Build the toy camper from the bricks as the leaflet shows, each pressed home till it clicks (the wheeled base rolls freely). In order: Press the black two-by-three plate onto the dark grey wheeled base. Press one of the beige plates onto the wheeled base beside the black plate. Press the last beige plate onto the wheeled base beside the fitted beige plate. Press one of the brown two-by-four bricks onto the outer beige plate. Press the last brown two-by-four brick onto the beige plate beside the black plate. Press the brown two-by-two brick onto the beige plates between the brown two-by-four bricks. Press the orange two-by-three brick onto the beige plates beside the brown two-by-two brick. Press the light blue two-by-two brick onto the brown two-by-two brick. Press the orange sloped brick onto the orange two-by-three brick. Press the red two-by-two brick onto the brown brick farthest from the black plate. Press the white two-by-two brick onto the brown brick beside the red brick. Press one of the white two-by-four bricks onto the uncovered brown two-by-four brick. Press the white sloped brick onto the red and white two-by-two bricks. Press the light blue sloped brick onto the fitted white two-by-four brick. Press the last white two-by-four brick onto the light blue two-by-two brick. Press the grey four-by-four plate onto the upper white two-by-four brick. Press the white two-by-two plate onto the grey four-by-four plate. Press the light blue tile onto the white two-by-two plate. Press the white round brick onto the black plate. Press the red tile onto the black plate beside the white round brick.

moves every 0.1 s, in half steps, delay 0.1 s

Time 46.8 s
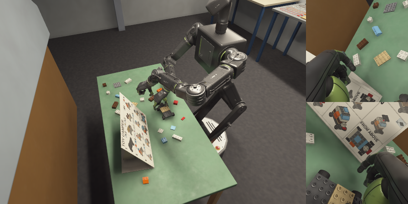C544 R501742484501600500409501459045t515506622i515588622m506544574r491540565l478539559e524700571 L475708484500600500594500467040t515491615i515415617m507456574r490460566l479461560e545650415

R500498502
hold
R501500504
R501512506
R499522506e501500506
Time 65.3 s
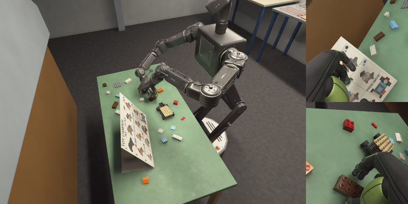C544 R488753525500600500573500431042t515518625i523575625m506575625r490540566l479539560e510678594 L481690465500600500597500477040t515491615i515415617m507456574r490460566l479461560e557641402

hold
hold
hold
Rt500505500i500495500m500495500
hold
Rt500505500i500495500m500495500
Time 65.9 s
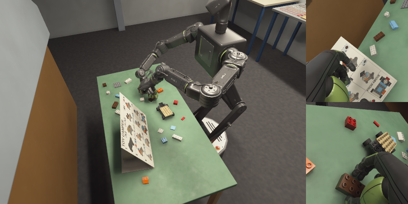C544 R487754525500600500573500431035t515522625i523571626m506571625r490540566l479539560e510679594 L481690465500600500597500477040t515491615i515415617m507456574r490460566l479461560e557641402

Rt500505500i500495500m500495500
Rt500505500i500495500m500495500
Rt499501500i500494500m500497500
Rt500513497i500494499m500494498r500500499l500500499
Rt502526491i499490496m500489495r500500497l500500497
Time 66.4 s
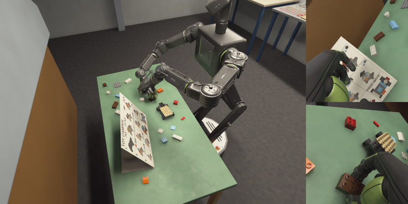C544 R487754525500600500573500431027t515525625i524566626m506567626r490540565l479539559e510679594 L481690465500600500597500477040t515491615i515415617m507456574r490460566l479461560e557641402

Rt504536486i498485495m499485493
Ri498484495m499484493r500500497l501501497
R504482499i498482494m499482493r500500497
R505456497l501501498e491478513
R514438480500504500500i497482494r500500497l500500498e488472511 Le499494502
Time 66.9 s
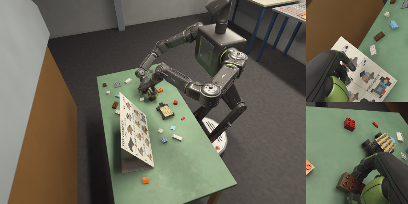C544 R488749525500600500573500431025t515527624i525567625m507567626r490540561l479540555e509676595 L481690465500600500597500477040t515491615i515415617m507456574r490460566l479461560e557641402

R530438454500512500500e490480502
R544446426500518500500r500501497l500500498
R555462406500520500500
R561472397500522500500 L502498500
R564474392500524500500r500501498l500501499
